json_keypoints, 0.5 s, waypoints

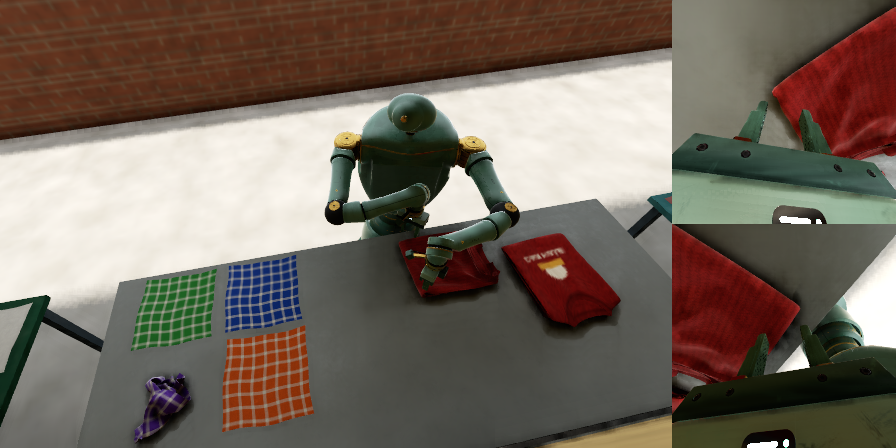R 362 28 899, 1 1 -100, -45 -89 -1, 45. L 581 90 900, 0 1 -100, -89 45 0, 45. Base. Camera 1176 -129 1955, -61 -10 -78, -12 99 -4
{"right": {"points": [361.3, 27.3, 1018.8, 376.9, 57.4, 899.1, 347.8, -0.9, 898.4]}, "left": {"points": [580.8, 89.0, 1020.3, 552.3, 104.9, 900.3, 610.4, 75.6, 900.3]}, "base": [0.0, 0.0, 0.000]}

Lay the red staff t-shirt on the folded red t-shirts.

{"right": {"points": [360.8, 29.5, 1018.8, 376.5, 59.3, 899.1, 347.4, 0.9, 898.6]}, "left": {"points": [580.3, 91.3, 1020.4, 551.9, 106.8, 900.4, 610.0, 77.6, 900.5]}, "base": [3.1, -8.5, 0.000]}
